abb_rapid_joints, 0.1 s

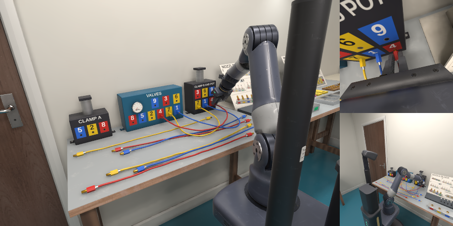R joints 29 35 79 32 35 -49, 618 -235 59, 63 -1 -78, -2 -100 -1, 13. Torso joints 343. Base. Camera -254 509 398, 85 -42 -33, -47 -88 -7
MoveAbsJ [29.2,34.6,79.0,31.5,35.1,-49.1], vmax, fine, tool0;
g_MoveTo 13.0;
Set_torso [342.9];
Set_base [0.0,0.0,0.0];

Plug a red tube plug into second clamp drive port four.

MoveAbsJ [28.4,36.3,76.4,31.0,35.0,-47.8], vmax, fine, tool0;
g_MoveTo 0.0;
Set_base [-0.2,0.0,0.0];
